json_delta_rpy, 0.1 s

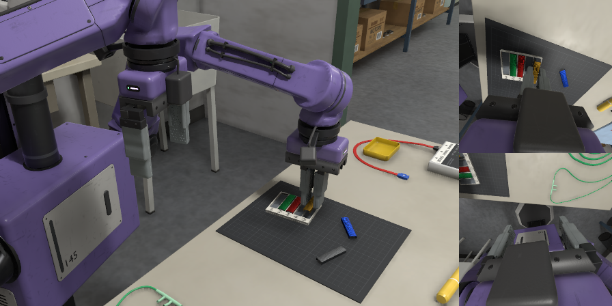R 353 -65 204, 0 0 -100, 0 -100 0, 94. L 527 148 35, 0 0 -100, 99 -13 0, 12. Base. Camera 661 -540 500, -35 81 -48, 92 39 -1

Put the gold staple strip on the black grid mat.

{"left": {"position": {"x": -0.1, "y": 0.0, "z": 0.3}, "grip": 0.10}}
